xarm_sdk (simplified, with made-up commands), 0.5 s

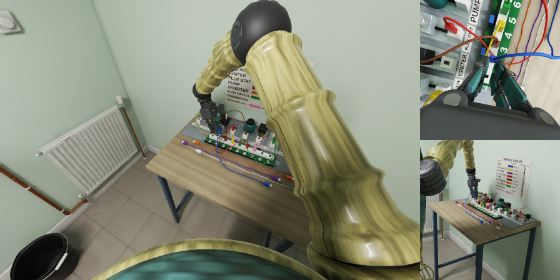R 836 -7 92, -14 -32 -94, -90 43 -1, 15. Base. Camera 133 3 684, 72 2 -69, 3 -100 0
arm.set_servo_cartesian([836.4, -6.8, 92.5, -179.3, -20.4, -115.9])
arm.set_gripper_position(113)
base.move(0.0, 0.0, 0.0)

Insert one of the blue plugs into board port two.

arm.set_servo_cartesian([838.7, -5.0, 67.6, -179.3, -20.4, -115.9])
arm.set_gripper_position(53)
